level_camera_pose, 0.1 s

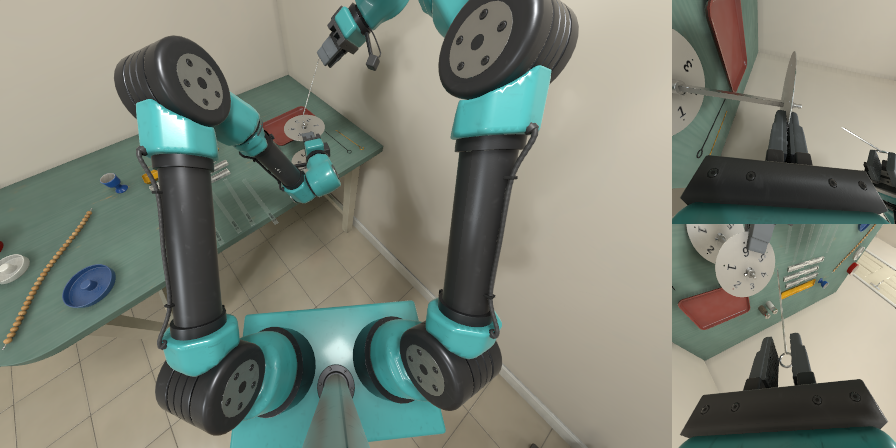R -24 290 677, -73 68 -3, -43 -50 -75, 18. L -91 498 620, -31 1 95, 0 -100 0, 1. Camera 664, 0 86 50, 100 0 0
R494572419427568497457450425018 L477625405469501595500400500001

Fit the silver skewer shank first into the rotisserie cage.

R493572420432573497462461416000 L477624405469500595500400500000
